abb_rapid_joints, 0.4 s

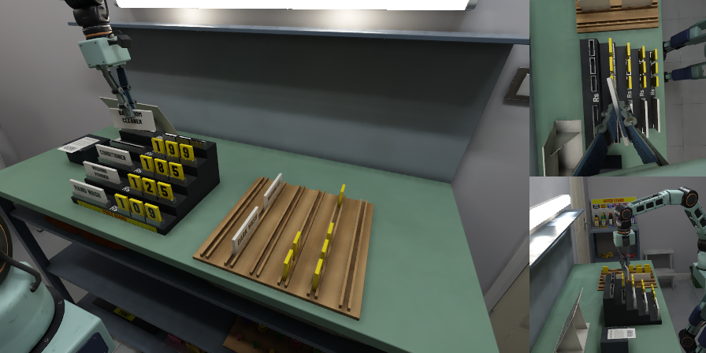R joints -44 33 -22 70 3 81 102, 527 239 259, 2 -17 -99, -98 -20 1, 7. Torso joints 372. Base. Camera -7 -391 505, 78 32 -53, 39 -92 1
MoveAbsJ [-43.9,33.3,-22.3,70.3,2.8,81.4,102.5], vmax, fine, tool0;
g_MoveTo 6.7;
Set_torso [372.4];
Set_base [0.0,0.0,0.0];

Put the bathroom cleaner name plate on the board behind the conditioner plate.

MoveAbsJ [-45.3,45.6,-22.2,56.1,7.4,85.7,117.7], vmax, fine, tool0;
g_MoveTo 0.0;
Set_base [-0.1,-0.2,0.0];
